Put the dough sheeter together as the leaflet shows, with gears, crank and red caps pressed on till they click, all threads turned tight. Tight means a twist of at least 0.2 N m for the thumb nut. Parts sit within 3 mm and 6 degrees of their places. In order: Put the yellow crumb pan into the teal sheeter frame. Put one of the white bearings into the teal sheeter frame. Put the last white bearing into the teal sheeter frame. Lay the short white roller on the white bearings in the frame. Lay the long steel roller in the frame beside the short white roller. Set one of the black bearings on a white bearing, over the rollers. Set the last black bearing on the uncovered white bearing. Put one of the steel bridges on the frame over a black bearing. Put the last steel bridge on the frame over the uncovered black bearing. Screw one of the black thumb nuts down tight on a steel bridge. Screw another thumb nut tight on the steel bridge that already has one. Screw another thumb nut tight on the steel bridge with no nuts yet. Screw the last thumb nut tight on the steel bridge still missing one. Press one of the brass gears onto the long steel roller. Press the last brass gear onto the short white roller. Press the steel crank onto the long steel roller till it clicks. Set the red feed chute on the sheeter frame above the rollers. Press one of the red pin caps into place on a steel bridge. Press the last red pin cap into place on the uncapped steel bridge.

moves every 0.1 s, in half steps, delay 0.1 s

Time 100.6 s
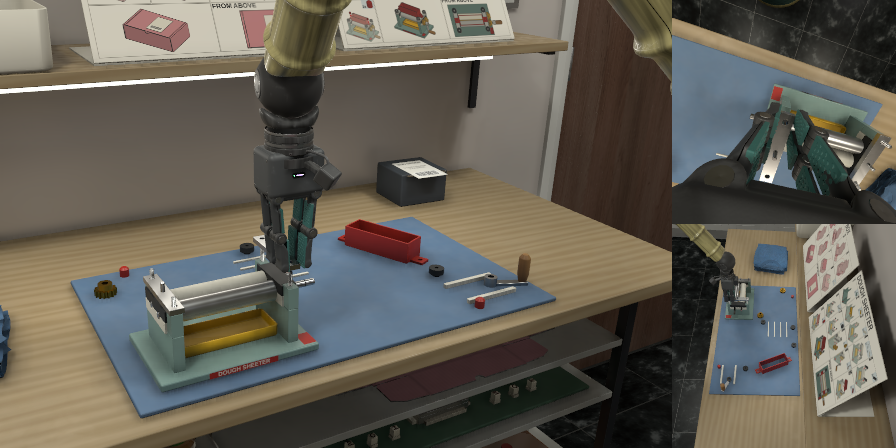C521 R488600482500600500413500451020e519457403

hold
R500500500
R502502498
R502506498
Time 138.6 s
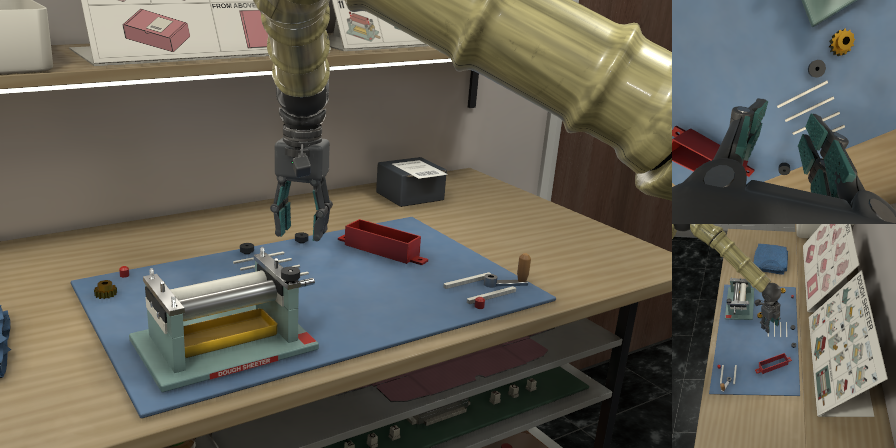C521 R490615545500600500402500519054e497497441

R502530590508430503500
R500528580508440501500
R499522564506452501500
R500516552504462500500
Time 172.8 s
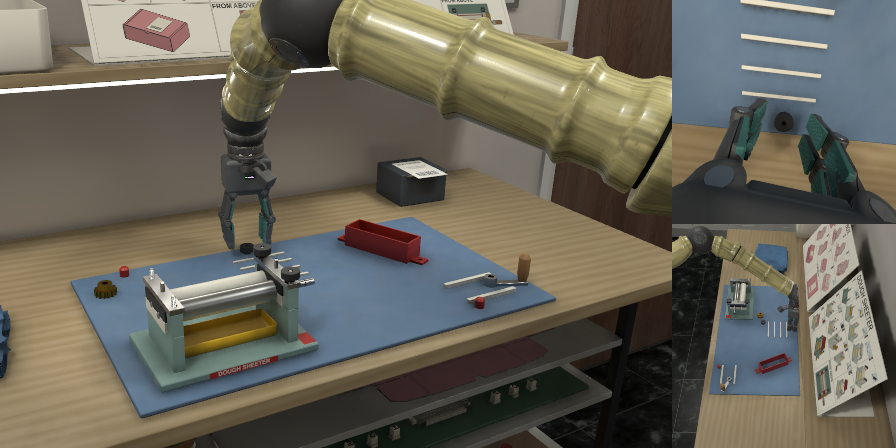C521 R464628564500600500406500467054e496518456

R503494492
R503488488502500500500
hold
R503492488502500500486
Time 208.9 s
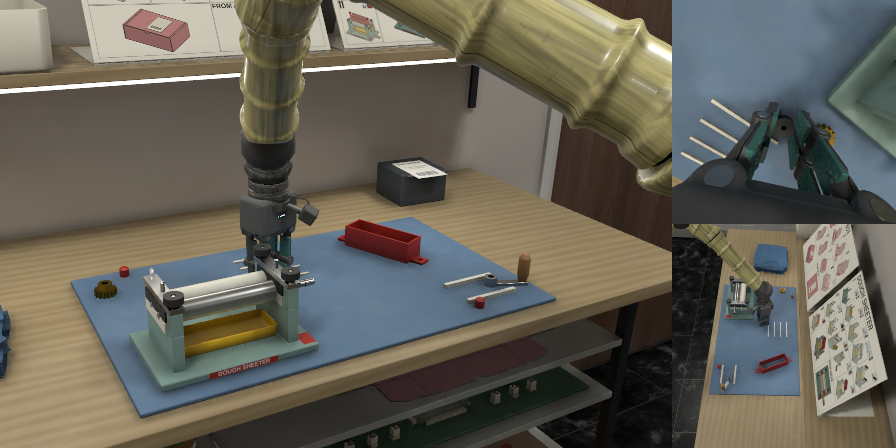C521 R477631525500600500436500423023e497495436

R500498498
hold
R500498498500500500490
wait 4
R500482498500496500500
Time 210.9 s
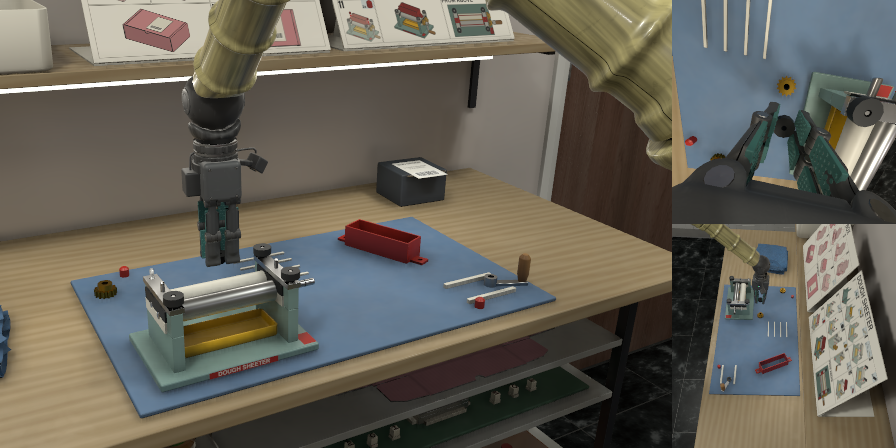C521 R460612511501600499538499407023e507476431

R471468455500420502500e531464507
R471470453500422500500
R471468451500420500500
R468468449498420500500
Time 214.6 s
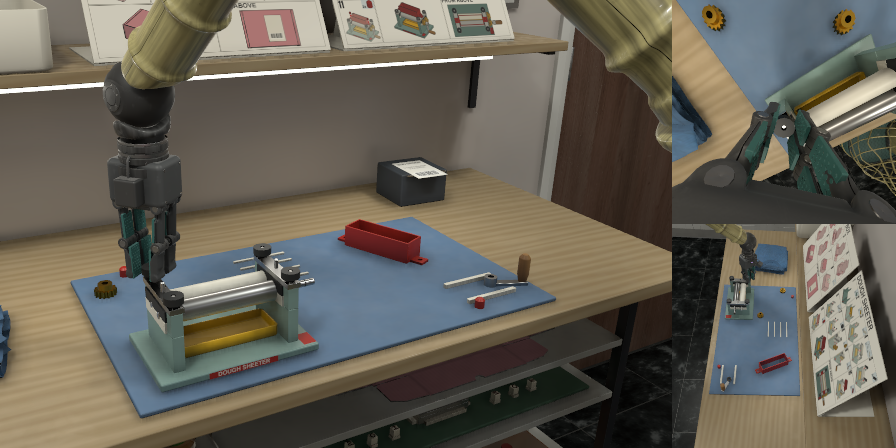C521 R441604480500600499595500468023e510468421

R500500500502612498500e460538422
R502500500502612498500
R502500500502612498500e462546428
R502500500502612498500
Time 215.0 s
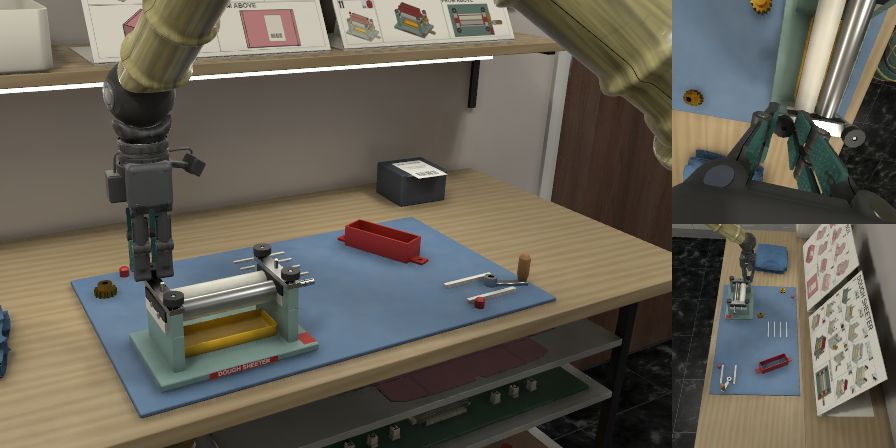C521 R441604480500600499530499405023e503475405

R502500500502612498500e465552437
R502500500500612498500
R502500500502610498500e470554447
R502500498502610498500
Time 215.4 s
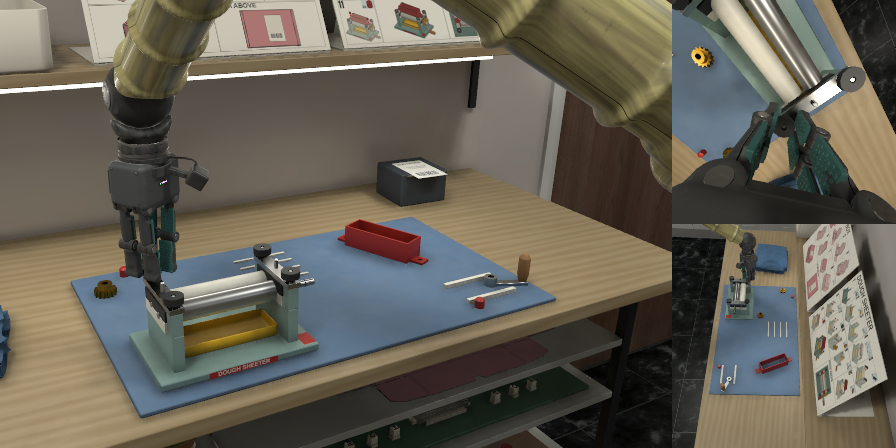C521 R441604480500600499459499409023e496484393

R502500498502612500500e475554454
R502500498502612500500
R502500500500612498500e480554464
R502500498500612498500
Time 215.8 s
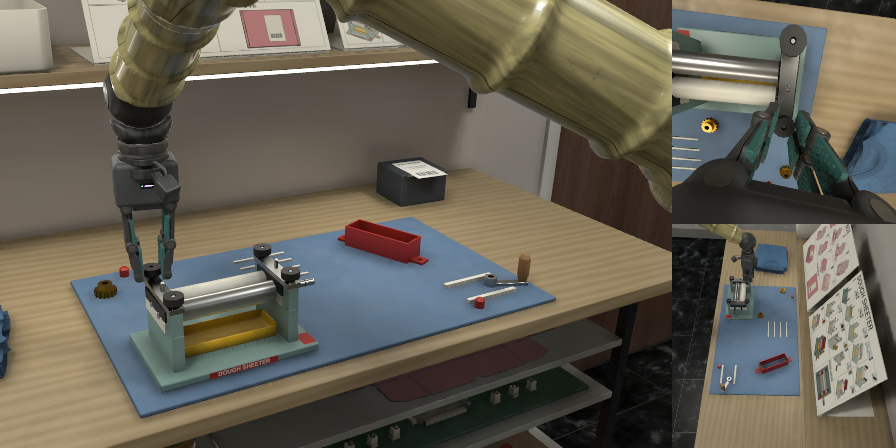C521 R441604480500600500402500479023e491495384

R502500498502612498500e483550470
R502500498502610498500
R500500498500608498500e488542477
R500500498500606500500e488544479
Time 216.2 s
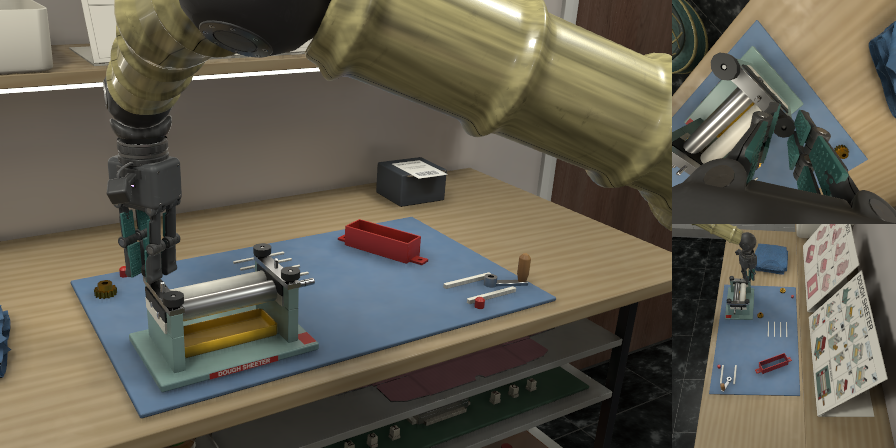C521 R441604480500600500418500557023e488504378

R500500498500606500500
R500500498500606498500e490538485
R500500498500606500500
R500500498500606498500e493534487
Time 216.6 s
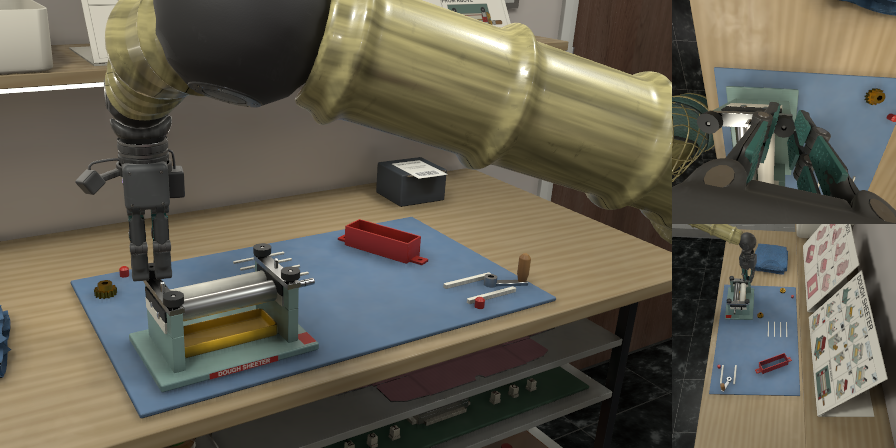C521 R441604481500600499483501599023e486513374

R500500498500606498512
R500500498500582500500e495526490
R500500500500542500500
R502500502500486500500
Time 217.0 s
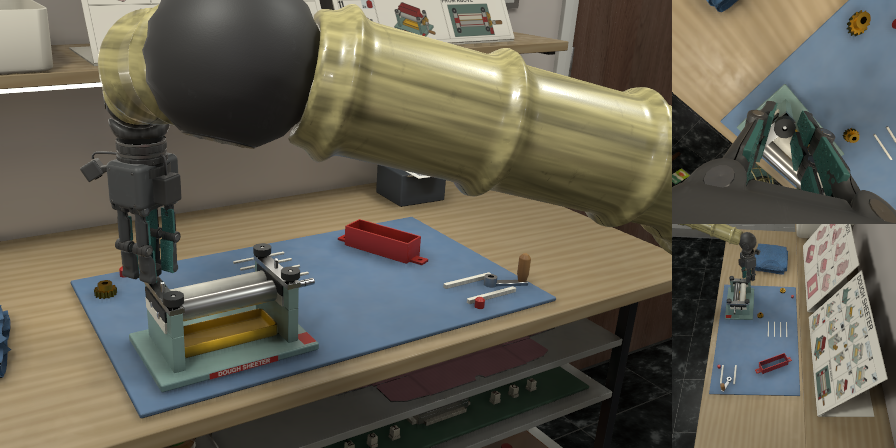C521 R440604480500600499552501585035e484519372

R502498502500432500500e505480506
R504498500500402500500
R502498498500394500500e507470509
R502498500500392500500
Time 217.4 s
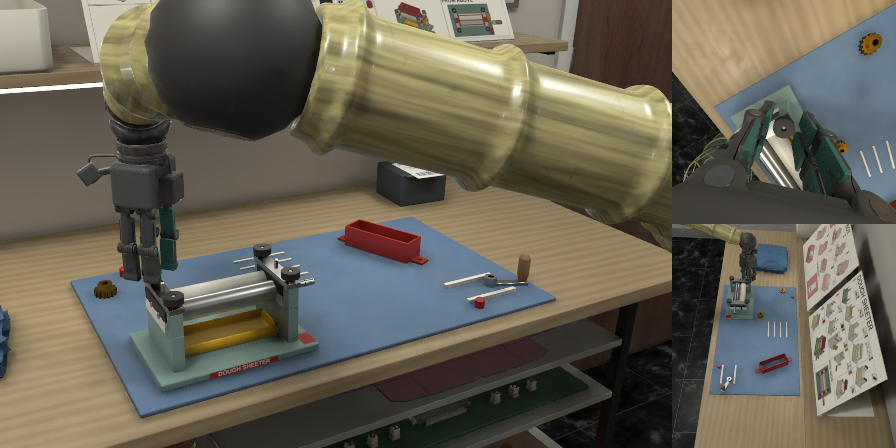C521 R441604481500600499527501596035e485515373

R500498498500392500500e507470511
R500498500500394500500
R502498498500394500500e510466515
R502498500500394500500
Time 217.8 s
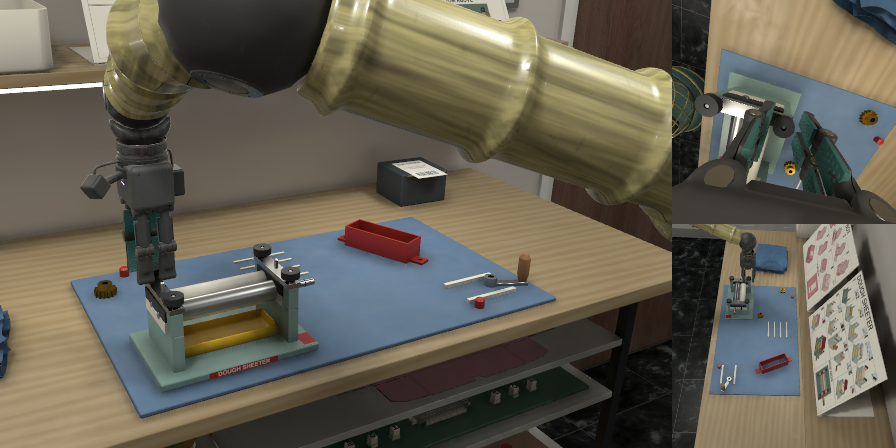C521 R441604480500600499450501587035e487509376

R502498498500394500500e512462519
R500498500500394500500e512462521
R500498500500390500500e513462525
R500498498500388500500
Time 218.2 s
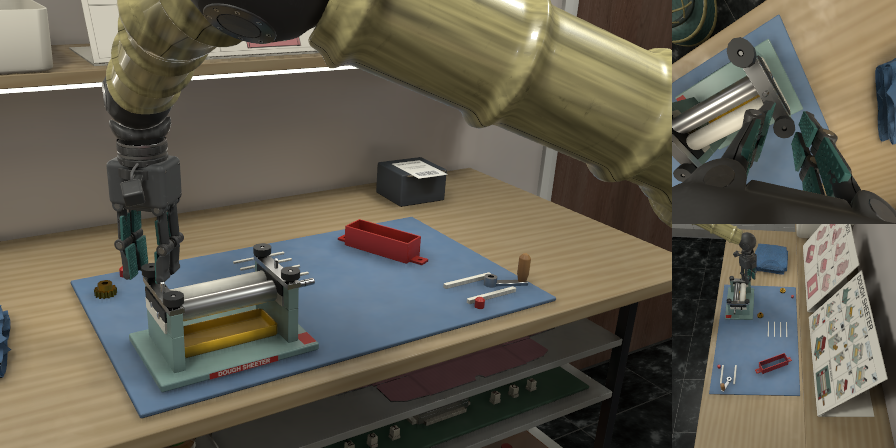C521 R441604480500600500401500516035e489500380

R502498500500388500500e518454534
R502498500500388500500
R500498500500388500500e522454540
R502498500500390500500
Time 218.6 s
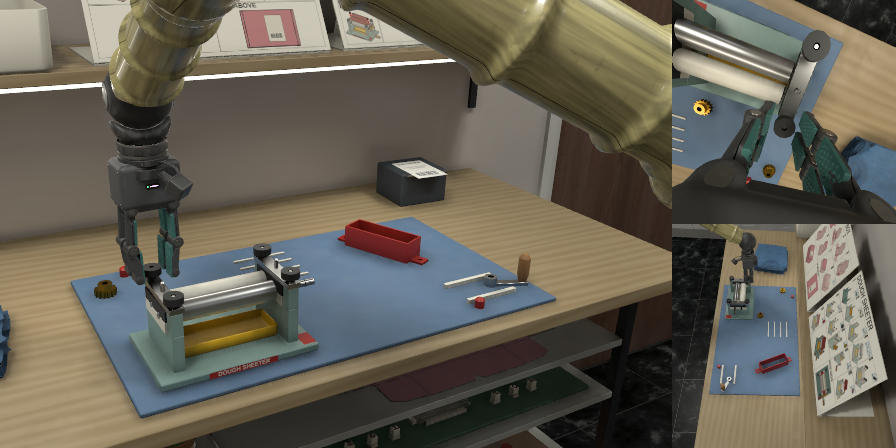C521 R441604481500600500415500447035e493490387

R502498498500390500500e525456546
R502498498498388500500
R500498498498388500500e528458555
R500498500500400500486
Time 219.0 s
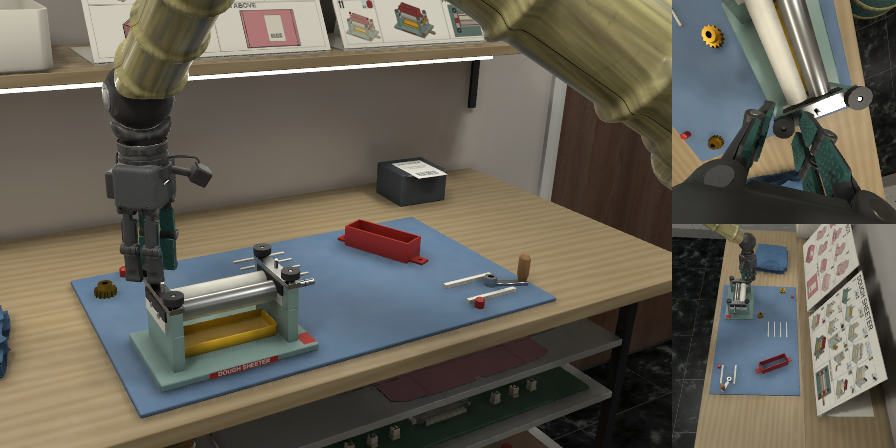C521 R441604480500600500482500402035e499480398

R500498500500442500500
R500498498500492500500
R500498500502550500500
R500498500502592500500e472536445
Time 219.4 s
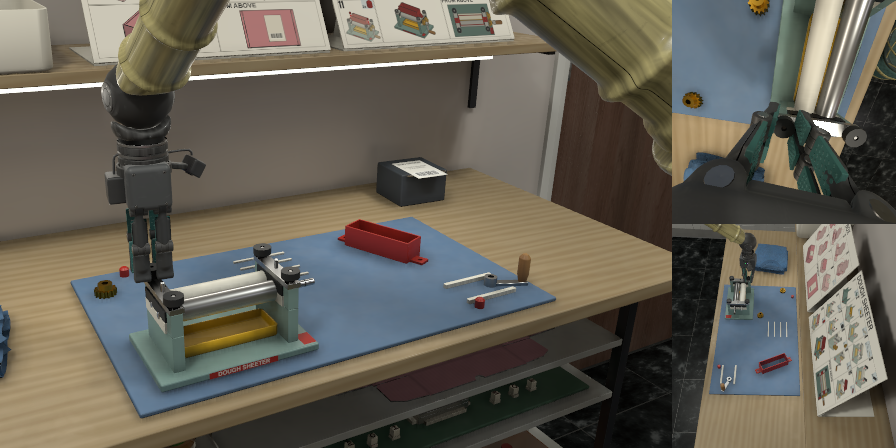C521 R441604480500600499536499407023e502476405

R500498498500610500497
R500498498500614500500e470550441
R502498500502614500500
R502498500502612500500e472554447
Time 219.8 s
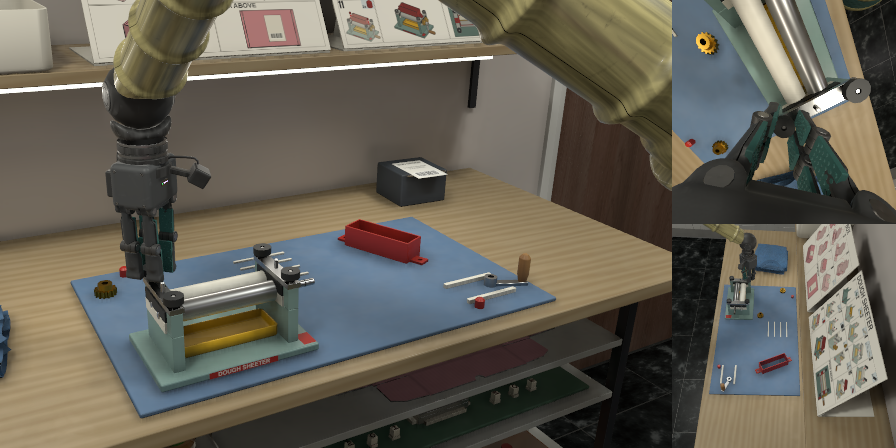C521 R441604480500600499463499407023e496484394

R502498500502612500500
R502498498502612498500e477552458
R502498498502612498500
R502498498502612500500e482548466
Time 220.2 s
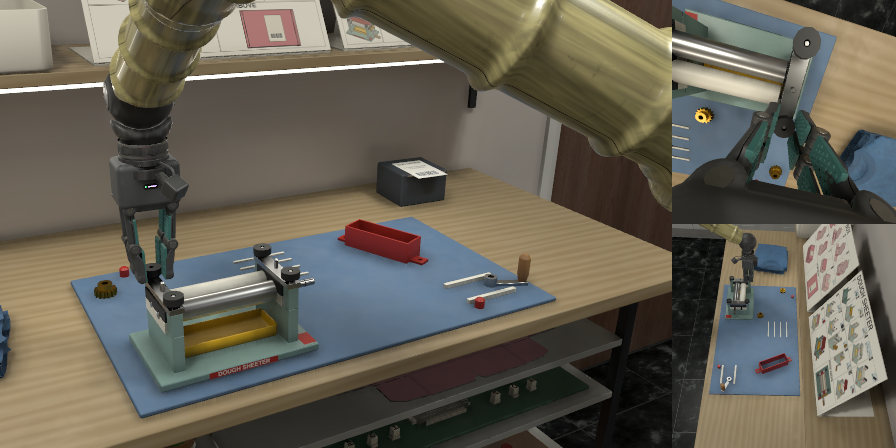C521 R441604480500600499406500465023e491494384

R502498498502610500500e483548470
R502498498500608498500e485546473
R502498498500606500500
R500498498502606500500e488542479
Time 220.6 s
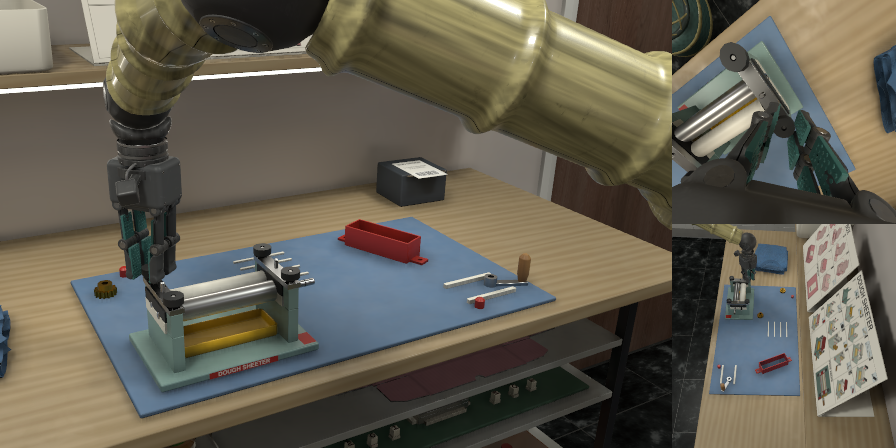C521 R441604480500600499410500544023e488504378

R500498498502606498500
R500498498500606498500e490540483
R500498498500606500500
R500498498502606500500e492534485
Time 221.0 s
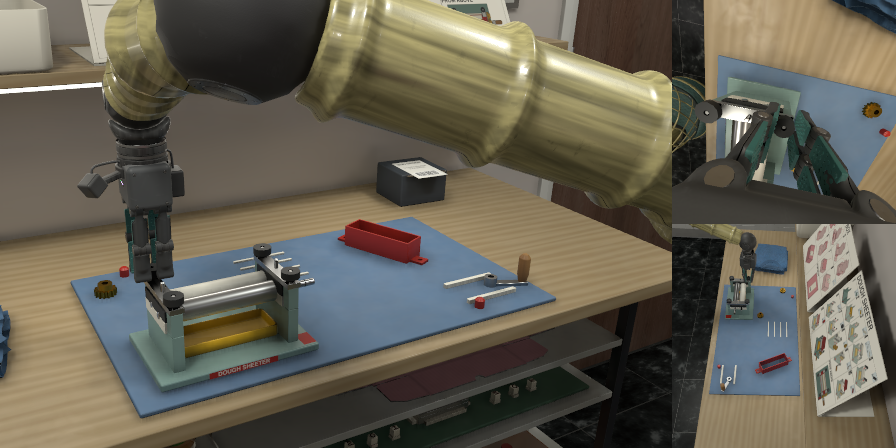C521 R441604480501600499459501591023e486512374

R500498498502606500500e493534487
R500500498502606500500e493532489
R500498498500580500500
R500498498500538500500
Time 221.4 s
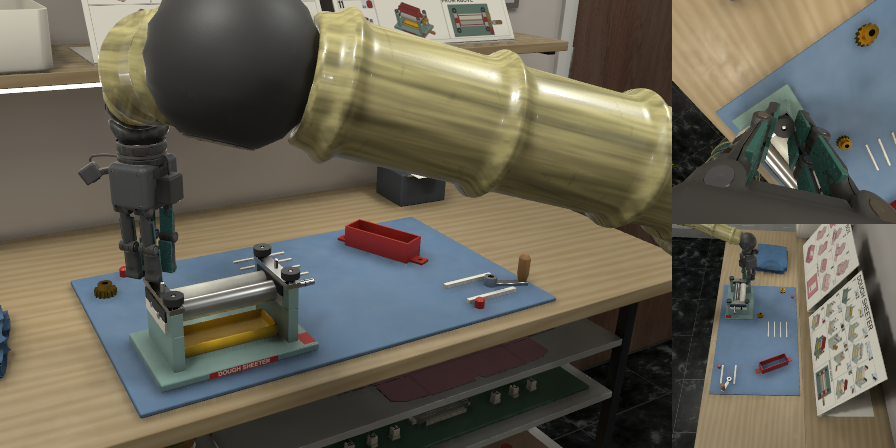C521 R441604481501600499544500590023e484519372

hold
hold
R500498498500500500500
hold
hold
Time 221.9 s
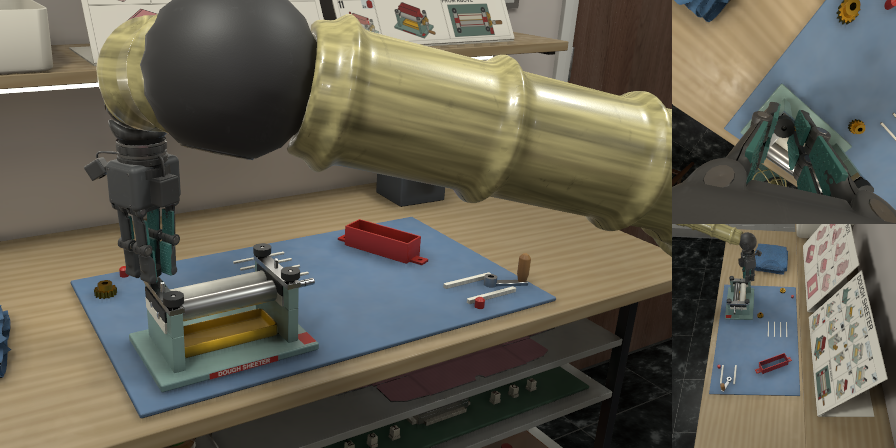C521 R441604481501600499559500581023e484520372

hold
R500498498500500500512
R500498498500494502500
R502500500500458502500e502490502
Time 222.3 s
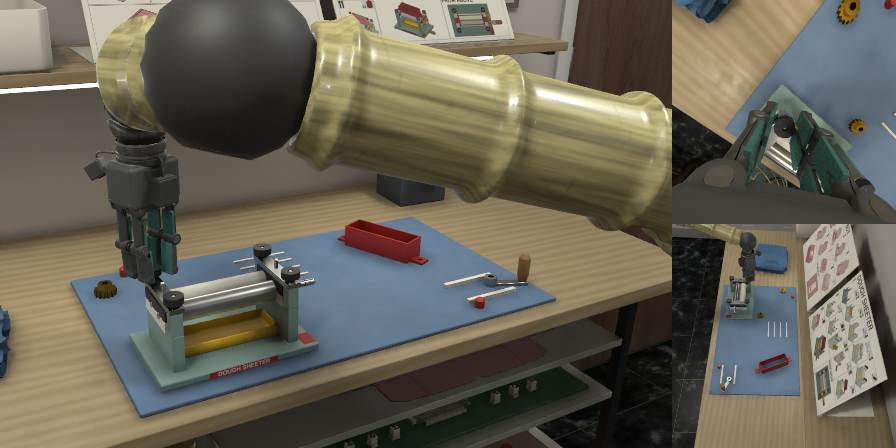C521 R440604480500600499559500581035e484520371

R502500500500418500500
R502498500500398500500e505472512
R502498500500394500500
R502498500500392500500e507468513
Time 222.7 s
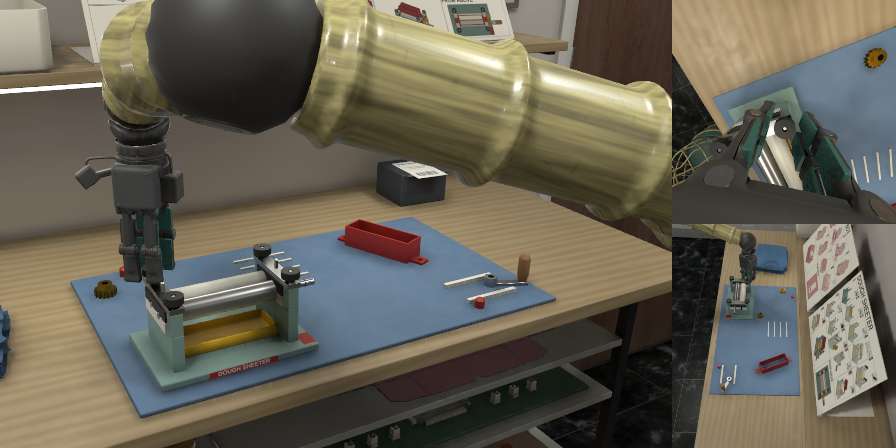C521 R441604480500600499504501600035e485516373

R500498498500392500500
R502498500500394500500e508468515
R502498498500394500500
R502498498500394500500e510464519
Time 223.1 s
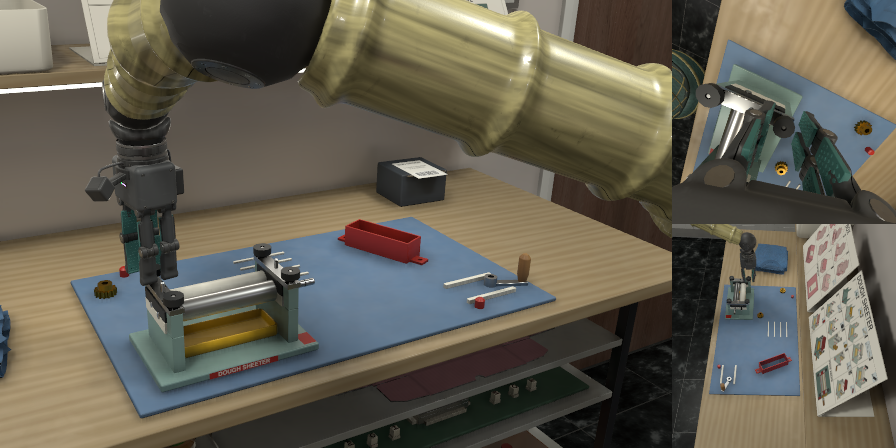C521 R441604481500600500432500573035e487508376

R500498500500394500500e510464521
R500498500498392500500e513462525
R500498500500390500500
R502498498500388500500e517456528
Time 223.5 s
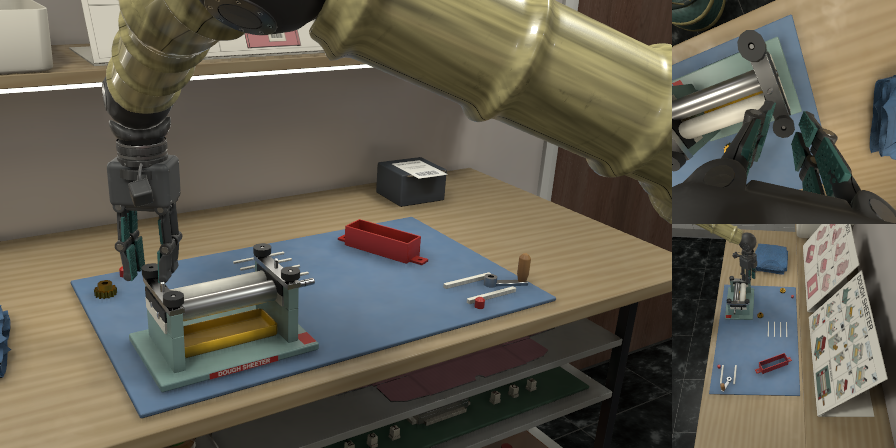C521 R441604480500600499400500502035e489500380

R502498500500388500500
R502498500500388500500e520454536
R500498500500388500500
R500498500500390500500e523454544
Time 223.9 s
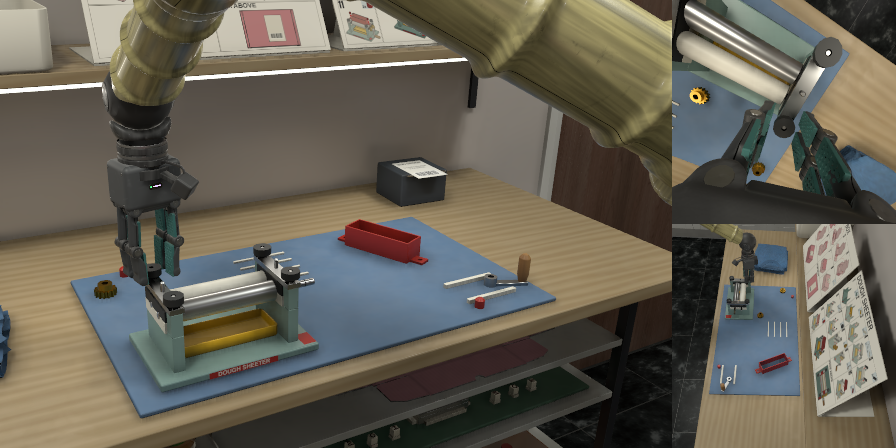C521 R441604480500600500431500427035e493490388

R500498498500390500500
R502498498500388500500e528456551
R502498498500388500500
R502498500500388500500e530460559
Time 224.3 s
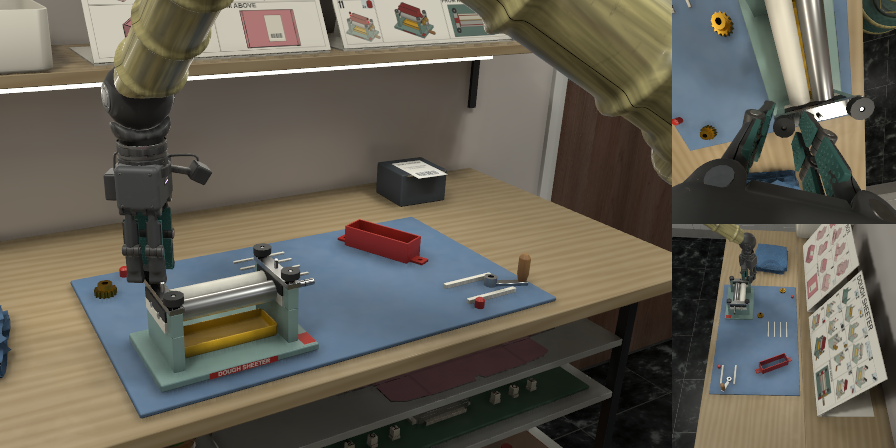C521 R441604480500600500497500400035e499480398

R500498500498388500500
R500498498498388500500e533464567
R500498500500388500500
R500498498500390500500
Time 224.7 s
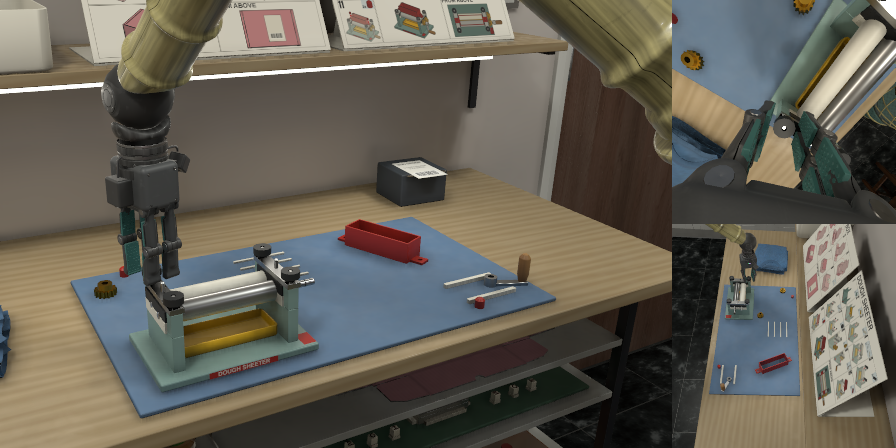C521 R441604480500600499579499438035e505472412

R500498498500390500500e538476572
R502498500500414500486
hold
R500498498500518500500e492502485
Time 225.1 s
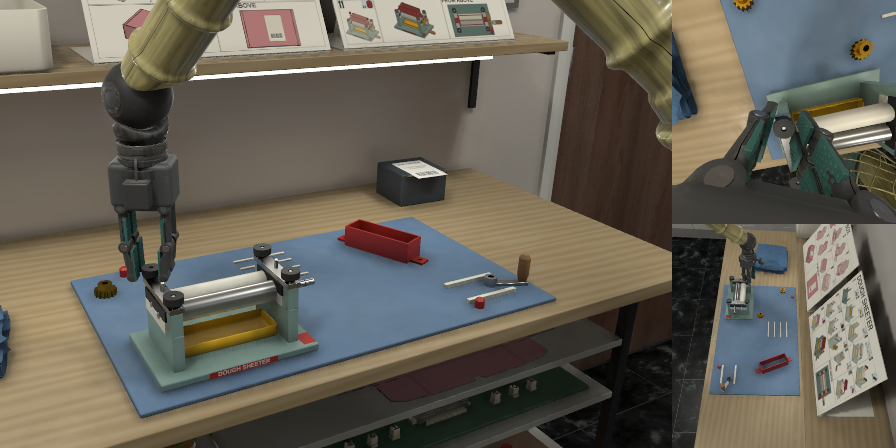C521 R441604481500600500600500502023e513467426

R500498496500570500500
R500498498500602500500e464522429
R500498498500612500500
R500500500502614500497e462534424
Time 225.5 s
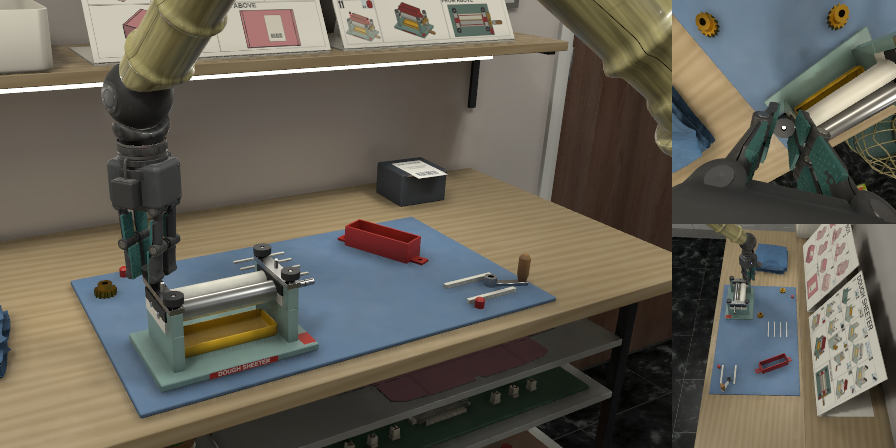C521 R441604480500600499587499451023e509469418

R500500500502614500500
R502500500502612500500e462542428
R502500500502612500500
R502500500502612498500e465550433
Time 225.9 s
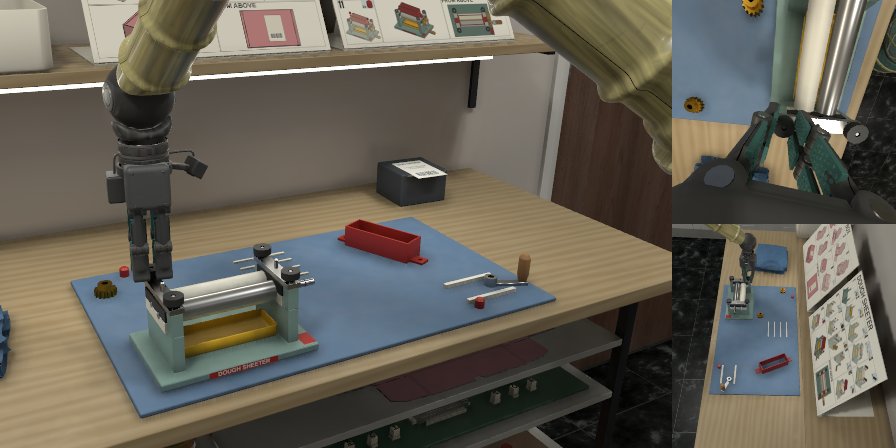C521 R441604480500600499532499405023e502476404

R502500500502612498500
R502500500502612498500e470554443
R502500500502612500500
R502500498502612500500e475552450
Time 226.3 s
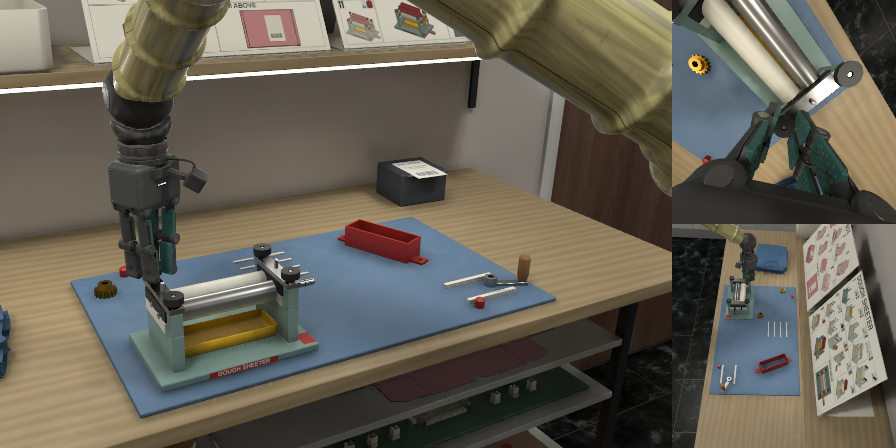C521 R441604480500600499443499418023e495486392

R502500498502612498500
R502500498502610498500e478554462
R502500498502610498500
R502500498502610498500e482550468
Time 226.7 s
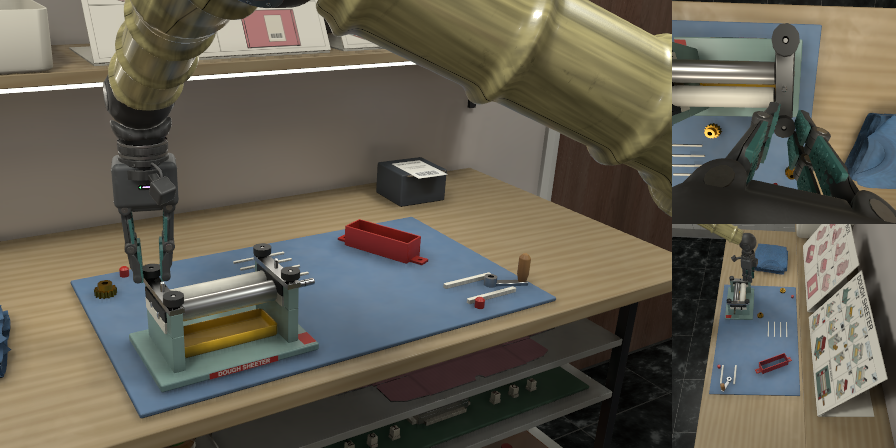C521 R441604480500600499401500486023e491496383

R502500498502610500500
R502500498502608500500e485546475
R500500498500606500500
R500500498500606500500e488542483
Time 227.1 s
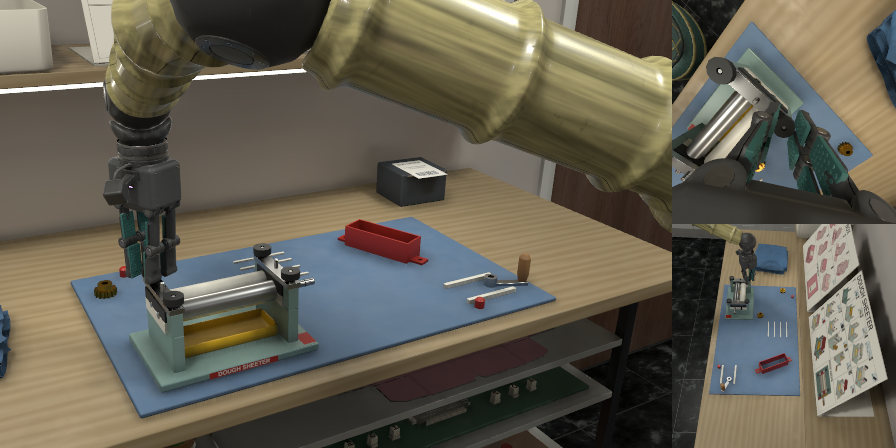C521 R441604480500600500422500562023e488505377

R500500498500608500500
R500500498500606498500e490538485
R500500498500606498500
R500500498502606500500e493534487
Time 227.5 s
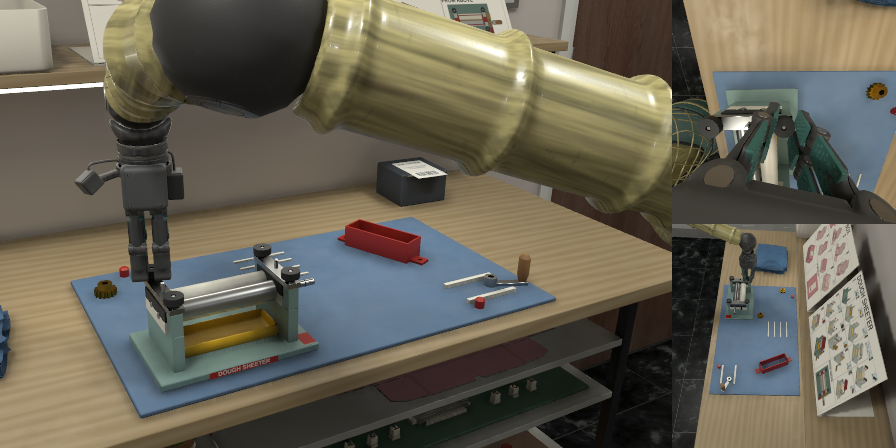C521 R441604481500600499489501599023e486513374

R500500498502606500500e493536487
R500500498500600500500
R500500498500564500500e497516494
hold
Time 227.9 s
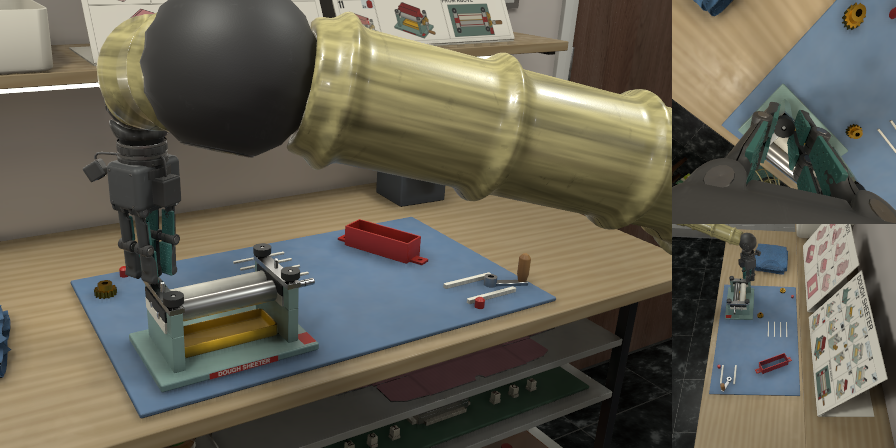C521 R441604481500600499558501581023e484519372

hold
R500500498500500500500
hold
hold
R500500498500500500512
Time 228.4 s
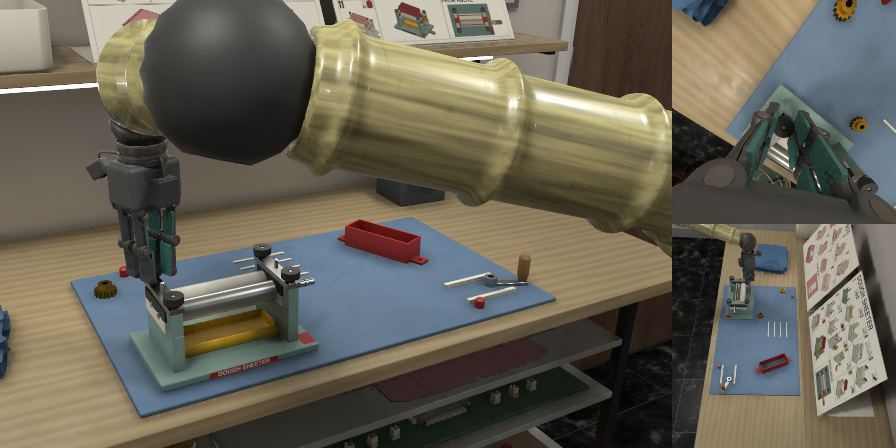C521 R441604481500600499562500578022e484521371

R500500498500494500500
R500500498500458500500e502490502
R502498500500418500500e505478506
R502498500500398500500e505472510
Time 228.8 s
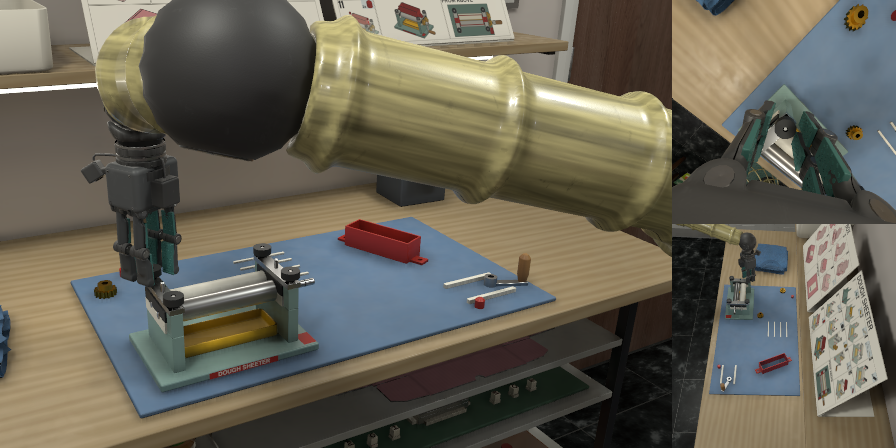C521 R440604480500600499545500589035e484520371

R502498500500394500500e505470514
R502498500500392500500e507470511
R502498500500392500500
R502498498498394500500e508466515
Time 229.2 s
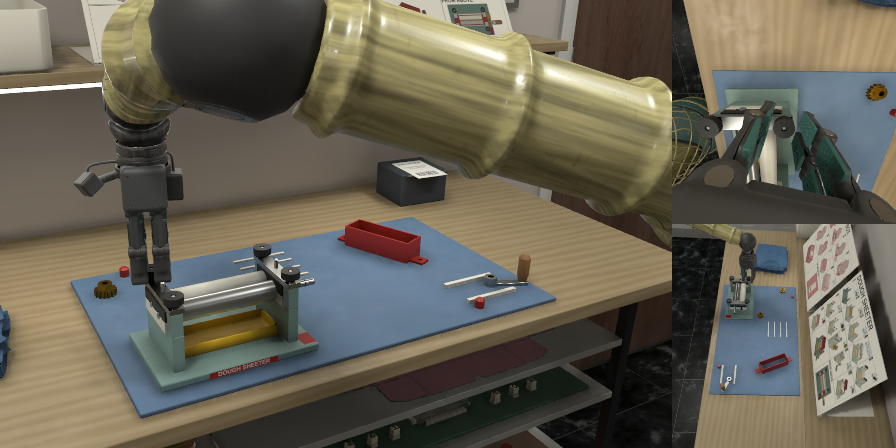C521 R441604480500600500468500595035e485514373

R502498500498394500500
R500500500500394500500e510466517
R500498498500394500500e510466517
R502498500500392500500
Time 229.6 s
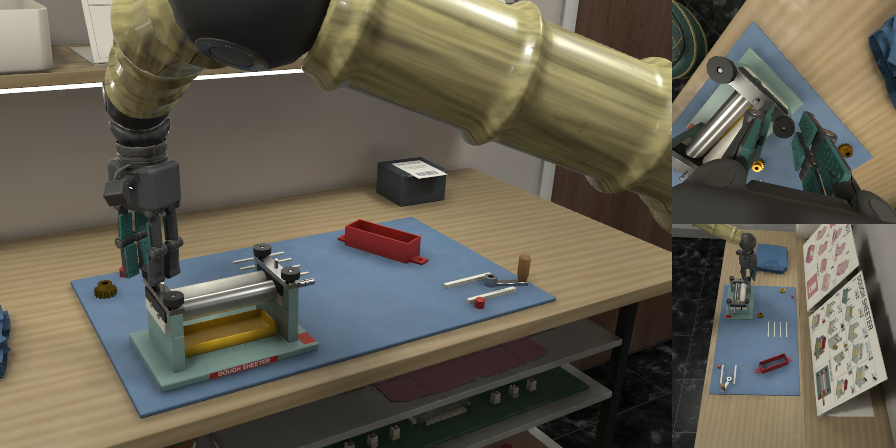C521 R441605480500600500410501544035e487506377

R502498500500390500500e515456525
R502498500500390500500e515460527
R500498498500388500500e517458528
R500498498498388500500e518456534
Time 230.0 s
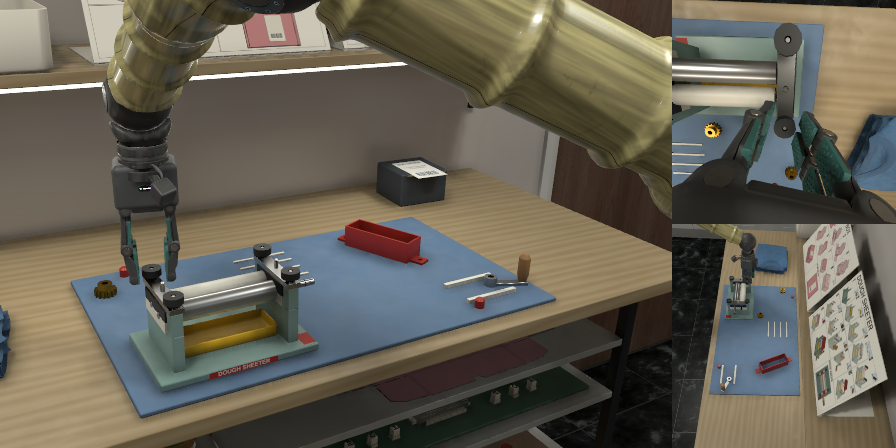C521 R441605481501600500403500475035e490497382

R502498500498388500500
R500498500500388500500e523452542
R500498500500388500500e525454542
R500498498500388500500
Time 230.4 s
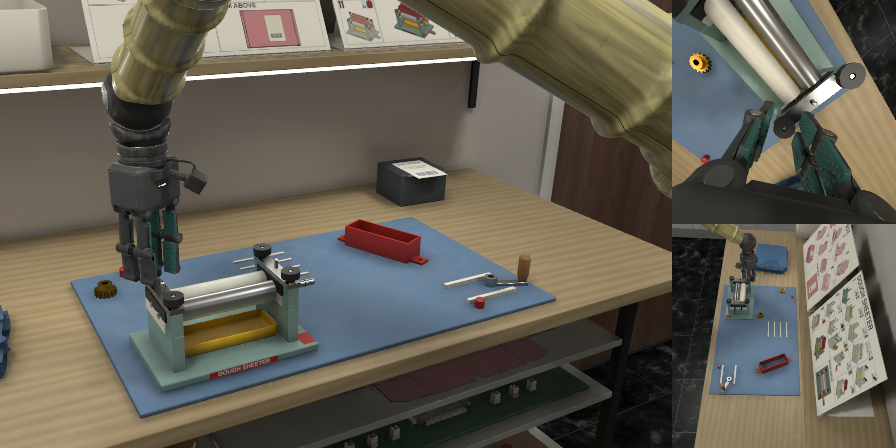C521 R441605480501600500463500407035e495487391

R500498500500388500500e528454553
R502498500500390500500e530458555
R502498498498390500500e532460559
R502498498498388500500
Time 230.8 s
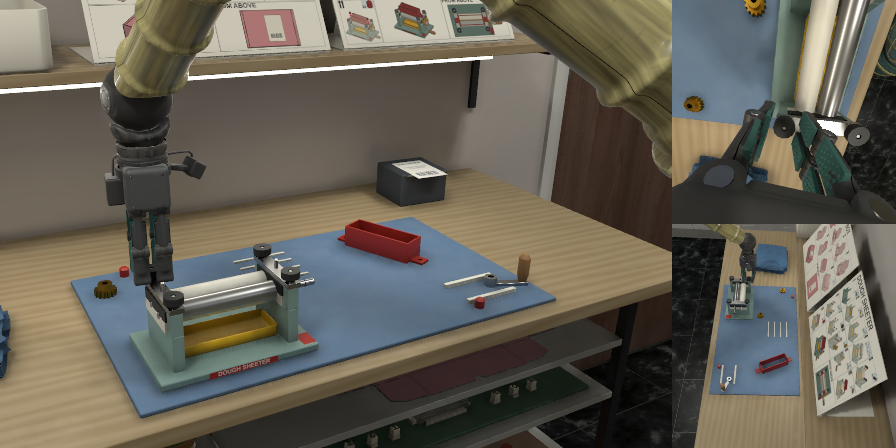C521 R441605480501600500543500410035e500477402

R500496500500388500500e535464567
R500498500500414502481
hold
R502498498500518500500e490506485
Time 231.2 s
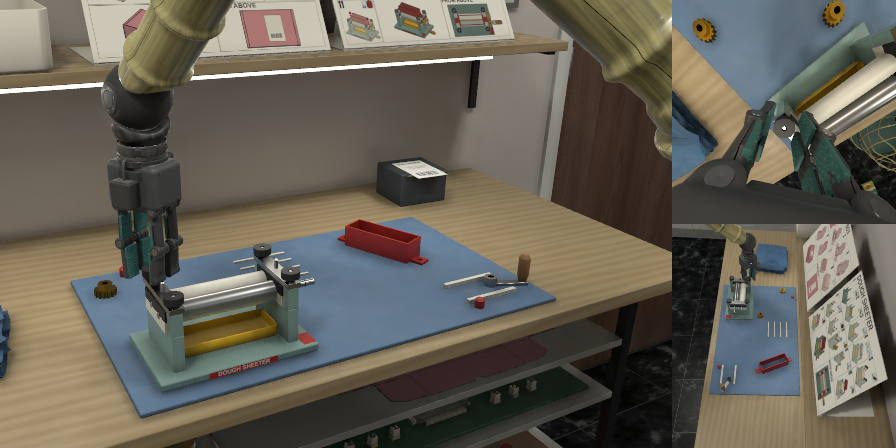C521 R441605480500600500591500458025e507470416

R500498498500570500500
R500498498500602500500e465534433
R500498498500612500492
R500498498502614498500
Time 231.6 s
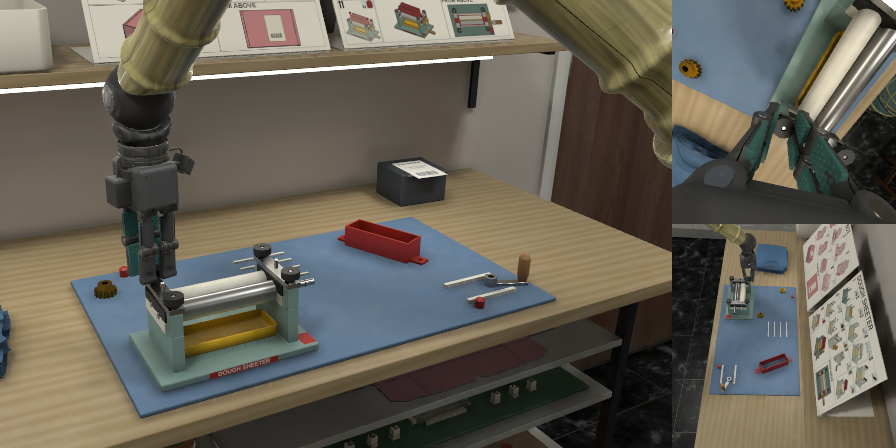C521 R441605480500600499565500424022e504473409

R500498500502612498500e465548433
R500498500502612498500
R502498500502612498500e470552441
R502498500502612500500
